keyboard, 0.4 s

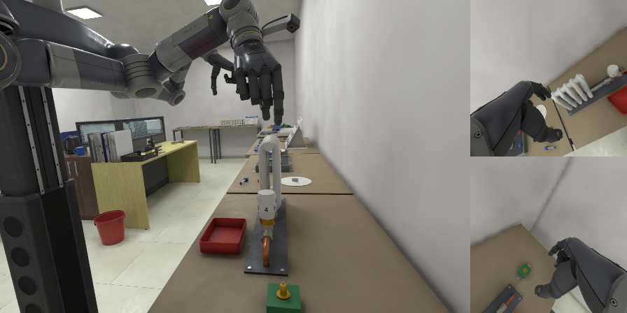R 66 15 461, 9 99 6, 10 5 -99, 48, tips 15 3 124, 16 89 125, 6 44 74, -10 40 66, -21 39 60. L -25 -68 921, -1 100 0, -98 0 19, 72, tips 15 -3 124, 24 -88 125, 6 -91 125, -10 -40 66, -22 -39 60. Base. Camera 375, -1 19 98, 100 6 0

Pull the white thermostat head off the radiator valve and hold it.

R> a14 f36 s4 k3 q15 l3 x37 thumb 1 15 -1 index 1 -14 -1 middle 0 0 -2 ring 0 0 -2 little 0 0 -2 L> a1 f12 s23 k1 l2 x21 thumb 0 -10 0 index -1 4 0 middle 0 4 0 ring 0 0 -1 little 0 0 -2
